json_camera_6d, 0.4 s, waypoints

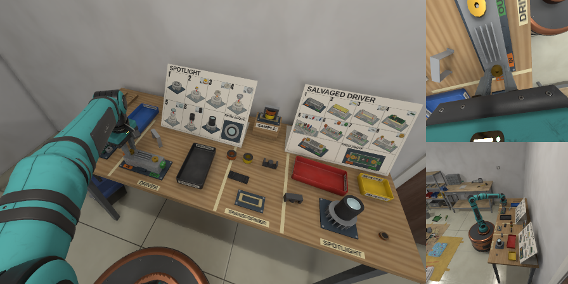R -333 32 782, -3 69 72, -34 67 -65, 24. Base. Camera 674, 2 -69 -73
{"arm": {"position": [-0.333, 0.032, 0.782], "rotation": [0.939, 0.266, -0.220, -0.344, 0.673, -0.655], "gripper": 0.024}, "base": [0.000, 0.000, 0.000]}

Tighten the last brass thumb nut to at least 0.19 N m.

{"arm": {"position": [-0.333, 0.032, 0.782], "rotation": [0.233, 0.711, -0.664, -0.972, 0.155, -0.175], "gripper": 0.000}, "base": [0.000, 0.000, 0.000]}
